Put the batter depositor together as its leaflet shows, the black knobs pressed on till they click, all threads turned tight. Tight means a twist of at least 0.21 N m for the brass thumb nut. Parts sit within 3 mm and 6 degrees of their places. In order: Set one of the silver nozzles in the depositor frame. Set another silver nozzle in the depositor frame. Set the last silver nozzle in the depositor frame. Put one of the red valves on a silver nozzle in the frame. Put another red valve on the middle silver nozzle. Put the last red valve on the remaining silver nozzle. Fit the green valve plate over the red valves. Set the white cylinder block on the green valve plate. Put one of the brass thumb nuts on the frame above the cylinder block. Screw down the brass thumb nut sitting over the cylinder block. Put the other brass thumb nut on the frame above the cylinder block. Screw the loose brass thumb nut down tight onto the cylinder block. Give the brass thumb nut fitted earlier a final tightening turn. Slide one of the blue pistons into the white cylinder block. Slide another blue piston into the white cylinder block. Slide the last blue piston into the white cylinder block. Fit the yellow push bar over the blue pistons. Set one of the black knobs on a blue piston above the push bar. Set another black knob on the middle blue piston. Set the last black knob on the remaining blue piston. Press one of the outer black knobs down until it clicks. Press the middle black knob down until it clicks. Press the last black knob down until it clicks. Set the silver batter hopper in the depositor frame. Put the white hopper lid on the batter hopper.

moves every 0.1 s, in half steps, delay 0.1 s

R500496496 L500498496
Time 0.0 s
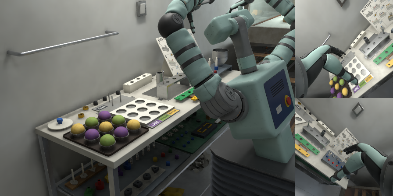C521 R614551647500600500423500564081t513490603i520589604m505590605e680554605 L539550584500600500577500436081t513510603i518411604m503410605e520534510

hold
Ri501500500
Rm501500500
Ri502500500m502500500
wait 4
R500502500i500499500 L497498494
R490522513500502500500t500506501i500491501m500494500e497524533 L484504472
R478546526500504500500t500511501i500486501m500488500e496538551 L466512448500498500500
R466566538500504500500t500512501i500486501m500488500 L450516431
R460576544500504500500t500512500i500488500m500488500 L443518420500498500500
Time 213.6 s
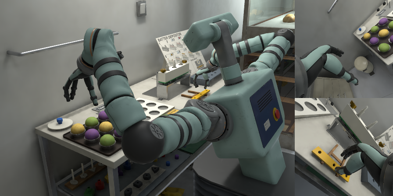C521 R567631621500600500420500561037t513515604i520564605m505564605e654564588 L450578453500600500585500447081t513510603i518411604m503410605e495576387

hold
hold
hold
R501508498
R501520498
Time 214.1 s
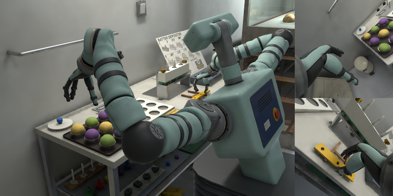C521 R567636621500600500420500561037t513515604i520564605m505564605e653564589 L450578453500600500585500447081t513510603i518411604m503410605e496576387

R503522499
R502516501
R503508499
hold
hold
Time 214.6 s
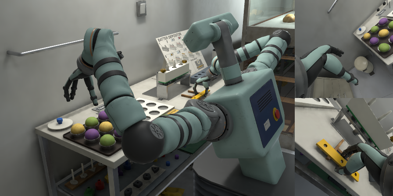C521 R568641621500600500420500561037t513515604i520564605m505564605e652565591 L450578453500600499585500447081t513510603i518411604m503410605e495576387

hold
Rt500505500i500496500m500495500
hold
Ri500496500m500495500
Rt500504500i500496500m500495500
Rt500503500i500496500m500495500
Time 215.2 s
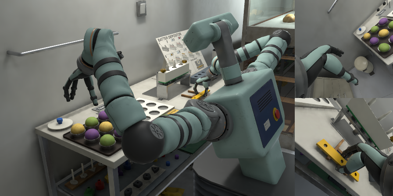C521 R568641621500600500420500561028t513519604i520560605m505559605e652565591 L450578453500600499585500447081t513510603i518411604m503410605e495576387

Rt500503500i500496500m500495500
Rt500499500i500496500m500499499
Ri500496500
Rt500504499i500499500m500497499
Rt501512497i500498499m500494498
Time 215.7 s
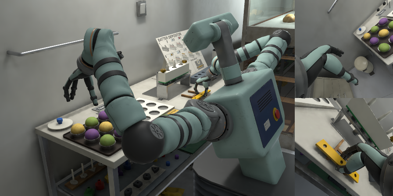C521 R568641621500600500420500561024t513519604i520555605m505556605e652565591 L450578453500600499585500447081t513510603i518411604m503410605e495576387

Rt501518496i499496499m500492498
Ri499494498m500492497
R500486500i499493498m499491497
R500466500
R499446502
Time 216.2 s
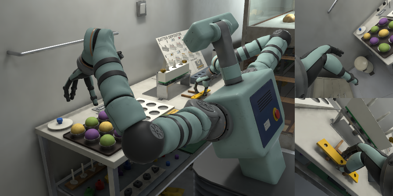C521 R567639621500600500420500561021t513522604i520556605m505555605e652565591 L450578453500600499585500447081t513510603i518411604m503410605e495576387

R494428506500502500500m500491497e507500493
R484418511
R474414519
R464416527
R454420535
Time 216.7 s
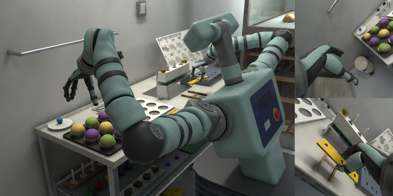C521 R563618625500600500421500561021t513522604i520556605m505555605e653565590 L450578453500600500585500447081t513510603i518411604m503410605e496576387

R448426540
R444432543502502501500
R441436543
R441440543502502501500
R442446541e409534549
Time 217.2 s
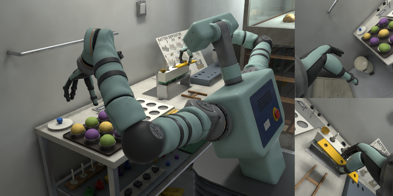C521 R547599637500600500421500562021t513522604i520556605m505555605e638574605 L450578453500600499585500447081t513510603i518411604m503410605e496576387

R444454540e411518535
R453474532e427514524
R470502521
R487514513
R497506505
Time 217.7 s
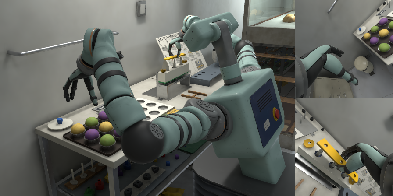C521 R534594645500600500422500562021t513522604i520556605m505555605e618580614 L449578453500600499585500447081t513510603i518411604m503410605e496576387

hold
hold
hold
hold
R503498499501498498500
R503502499504494498500
